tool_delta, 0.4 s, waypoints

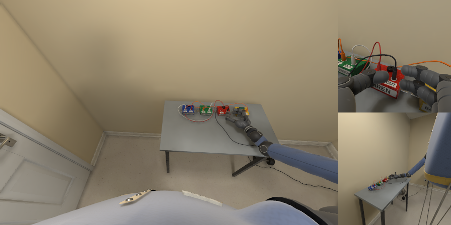R 483 834 643, -29 19 94, 95 -5 30, 21, tips 0 -22 159, 15 21 160, -15 20 160. Base. Camera 906, 0 80 60, 100 1 0

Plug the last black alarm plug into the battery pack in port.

R550510434536469488499t500499500i500500500m500500500 B500500501
